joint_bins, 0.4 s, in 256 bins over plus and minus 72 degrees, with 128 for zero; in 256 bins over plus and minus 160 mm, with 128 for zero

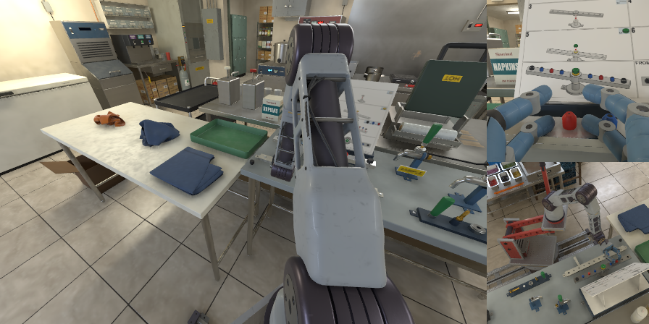R joints 34 46 125 -158 83 -93, 783 -445 981, 56 -83 0, -83 -56 0, 32, tips 18 -24 147, 18 24 147, -18 23 145, -18 -23 145. Torso joints 403. Base. Head -31 37. Camera 289 145 1388, 69 -41 -60, -52 -86 0

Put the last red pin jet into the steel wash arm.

126 124 128 130 124 126 65 128 128 128 128 128 128 128 130 129 128 128 129 128 128 128 128 128 128
